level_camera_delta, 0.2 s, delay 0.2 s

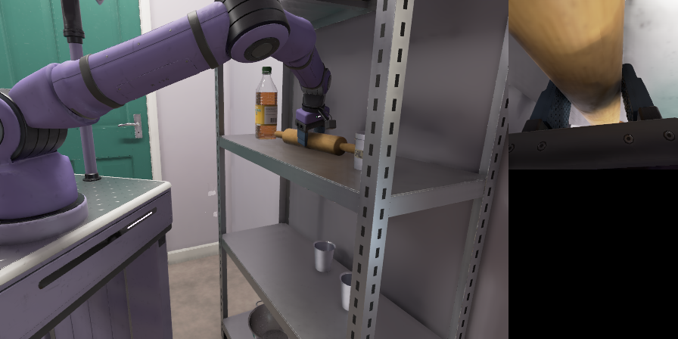R 183 138 985, 3 93 36, -85 22 -48, 55. Camera 1206, 0 24 97, 100 -1 0

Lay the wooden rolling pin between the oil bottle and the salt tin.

R500502499500500500490
